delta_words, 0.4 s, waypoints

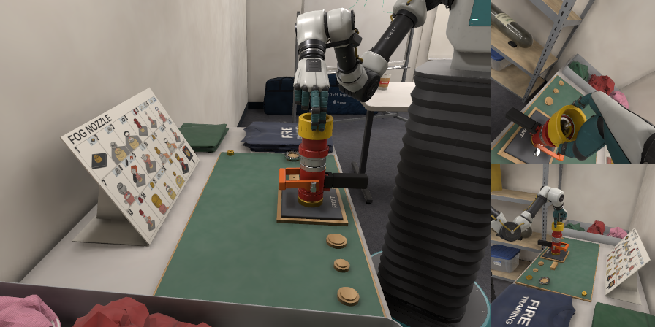R 164 237 764, 0 100 0, -11 0 -99, 72, tips 15 7 125, 23 94 127, 6 93 125, -10 43 56, -22 42 51. Base. Camera 490, -1 42 91, 100 2 0

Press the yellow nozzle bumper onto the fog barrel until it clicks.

R down 30 tipaway 0 close 15t504555483i498478501m500466493r500500500l500500500 B500500500
